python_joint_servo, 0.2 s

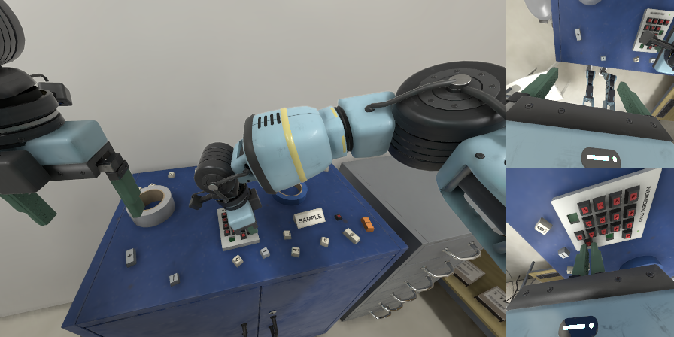R joints 135 5 -115 92 -76 83 -17, 470 -36 33, 5 -29 -95, 99 13 1, 6. L joints 150 47 -95 118 120 -97 72, 384 196 231, 0 0 -100, 0 -100 0, 110. Torso joints 415. Base. Camera 193 -9 435, 78 -8 -61, -11 -99 0
right.servo_j([2.348, 0.080, -2.013, 1.611, -1.332, 1.450, -0.290])
right.gripper.move(0.006)
left.servo_j([2.622, 0.826, -1.655, 2.065, 2.102, -1.693, 1.255])
left.gripper.move(0.110)
torso.move(0.415)
base.move(0.000, 0.000, 0.000)

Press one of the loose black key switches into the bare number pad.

right.servo_j([2.335, 0.078, -2.024, 1.609, -1.340, 1.439, -0.291])
right.gripper.move(0.008)
left.servo_j([2.623, 0.824, -1.654, 2.058, 2.102, -1.696, 1.251])
